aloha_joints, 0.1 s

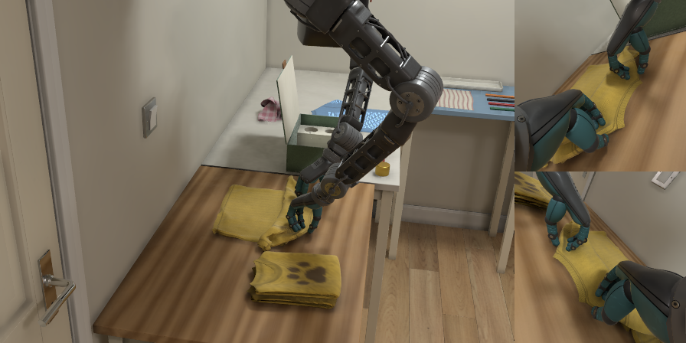R joints -30 31 -66 90 -71 -39 90, 24 -73 16, 1 1 -100, 89 46 1, 20, tips 15 32 124, 21 66 125, 4 67 124, -12 63 121. L joints -55 8 -21 92 3 -2 -22, 28 89 15, 0 -1 -100, -83 56 -1, 17, tips 15 -33 124, 21 -64 125, 4 -66 125, -12 -63 122. Torso joints 634. Base. Camera -72 1683 965, 14 -89 -44, -99 -16 2
[-0.966, 0.142, -0.359, 1.610, 0.049, -0.032, -0.392, 0.18, 0.015, -0.033, 0.124, 0.021, -0.064, 0.125, 0.004, -0.066, 0.125, -0.012, -0.063, 0.122, -0.520, 0.548, -1.147, 1.573, -1.231, -0.688, 1.580, 0.21, 0.015, 0.032, 0.124, 0.021, 0.066, 0.125, 0.004, 0.067, 0.124, -0.012, 0.063, 0.121, 0.634, 0.000, 0.000, 0.000]

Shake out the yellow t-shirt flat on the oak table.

[-0.966, 0.141, -0.357, 1.606, 0.048, -0.035, -0.393, 0.00, 0.019, -0.063, 0.111, 0.020, -0.046, 0.119, 0.004, -0.057, 0.122, -0.012, -0.062, 0.122, -0.520, 0.547, -1.146, 1.570, -1.226, -0.687, 1.578, 0.12, 0.016, 0.042, 0.121, 0.021, 0.060, 0.124, 0.004, 0.063, 0.124, -0.012, 0.063, 0.121, 0.634, 0.000, 0.000, 0.000]
